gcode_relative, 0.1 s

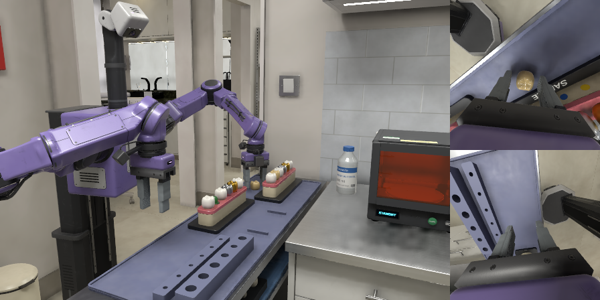R 320 -301 138, 0 0 -100, -98 18 0, 45. L 444 269 27, 0 0 -100, 82 57 0, 55. Base. Camera 716 -1052 445, -28 94 -21, 96 28 -1

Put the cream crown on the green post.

T2 G91 G1 X0.0 Y0.0 Z0.0 A0.0 B0.0 C0.0 S14.9
